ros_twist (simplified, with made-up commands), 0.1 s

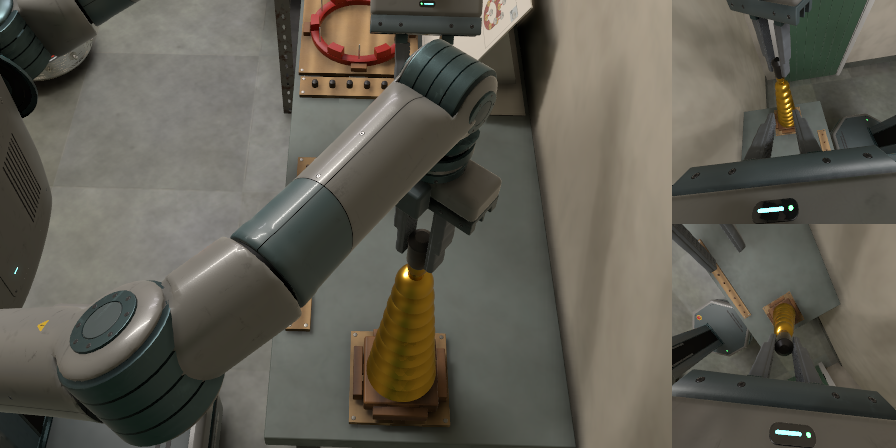R 660 -110 376, 0 0 -100, 78 -62 0, 30. L 661 42 400, -1 -70 -71, -100 1 0, 33. Base. Camera 581 -589 1134, -2 56 -83, 100 3 0

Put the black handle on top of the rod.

right_twist: {linear: {x: 0.000, y: 0.000, z: 0.000}, angular: {x: 0.00, y: 0.00, z: -1.96}}
right_gripper: {position: 0.016}
left_twist: {linear: {x: 0.000, y: 0.000, z: 0.000}, angular: {x: 0.00, y: 0.00, z: 0.00}}
left_gripper: {position: 0.033}
cmd_vel: {linear: {x: 0.000, y: 0.000}, angular: {z: 0.00}}
